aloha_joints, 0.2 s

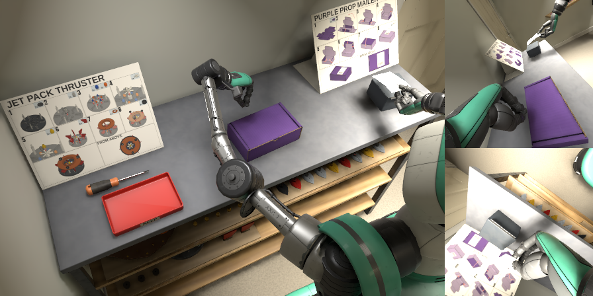R joints 52 96 -52 130 48 -47 -122, 523 -379 154, 100 -7 -5, -5 0 -100, 0, tips 15 40 124, 24 50 125, 5 51 125, -10 42 57, -22 41 51. L joints 90 24 -55 42 101 -85 -55, 652 150 173, -5 -15 -99, -32 94 -13, 0, tips 14 -40 124, 24 -48 125, 7 -50 125, -10 -41 61, -22 -41 55. Torso joints 241. Base. Camera -104 555 1035, 56 -24 -79, -39 -92 1
[1.571, 0.427, -0.968, 0.729, 1.771, -1.477, -0.953, 0.00, 0.014, -0.040, 0.124, 0.024, -0.048, 0.125, 0.007, -0.050, 0.125, -0.010, -0.041, 0.061, -0.022, -0.041, 0.055, 0.916, 1.680, -0.915, 2.266, 0.829, -0.822, -2.121, 0.00, 0.015, 0.040, 0.124, 0.024, 0.050, 0.125, 0.005, 0.051, 0.125, -0.010, 0.042, 0.057, -0.022, 0.041, 0.051, 0.241, 0.000, 0.000, 0.000]

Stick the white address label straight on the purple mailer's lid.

[1.571, 0.427, -0.968, 0.729, 1.771, -1.477, -0.953, 0.00, 0.015, -0.045, 0.123, 0.023, -0.050, 0.125, 0.007, -0.049, 0.124, -0.010, -0.041, 0.061, -0.021, -0.040, 0.056, 0.918, 1.505, -0.878, 2.309, 0.748, -1.018, -2.077, 0.00, 0.017, 0.057, 0.117, 0.021, 0.041, 0.121, 0.005, 0.042, 0.120, -0.011, 0.043, 0.056, -0.021, 0.041, 0.051, 0.241, 0.000, 0.000, 0.000]
